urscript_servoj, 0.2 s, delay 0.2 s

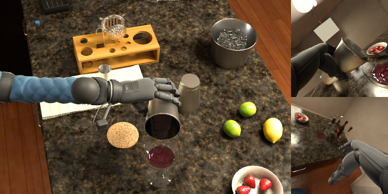R joints 109 3 -83 100 -108 99 -86, 425 80 369, 0 0 -100, 100 0 0, 96, tips 17 -13 122, 29 106 124, 6 107 125, -18 107 121. L joints 7 35 16 107 -8 -58 37, 517 594 205, 44 41 -80, -63 -50 -60, 74, tips 17 -3 126, 28 -93 126, 6 -93 126, -17 -92 121. Torso joints 525. Camera 818 -95 1170, -29 56 -78, 87 49 4
servoj([1.8961, 0.0459, -1.4466, 1.7372, -1.8910, 1.7262, -1.4967]) # right
rq_move(0) # right
set_thumb([0.017, -0.013, 0.122]) # right
set_index([0.029, 0.106, 0.124]) # right
set_middle([0.006, 0.107, 0.125]) # right
set_ring([-0.018, 0.107, 0.121]) # right
servoj([0.1245, 0.6108, 0.2765, 1.8760, -0.1352, -1.0190, 0.6410]) # left
rq_move(59) # left
set_thumb([0.017, -0.003, 0.126]) # left
set_index([0.028, -0.093, 0.126]) # left
set_middle([0.006, -0.093, 0.126]) # left
set_ring([-0.017, -0.092, 0.121]) # left
set_torso([0.525])

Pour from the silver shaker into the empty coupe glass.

servoj([1.8961, 0.0462, -1.4466, 1.7381, -1.8910, 1.7264, -1.4962]) # right
servoj([0.1312, 0.6176, 0.2624, 1.8842, -0.1500, -1.0370, 0.6265]) # left
rq_move(100) # left
set_thumb([0.018, -0.025, 0.127]) # left
set_index([0.029, -0.076, 0.127]) # left
set_middle([0.005, -0.087, 0.126]) # left
set_ring([-0.019, -0.091, 0.121]) # left
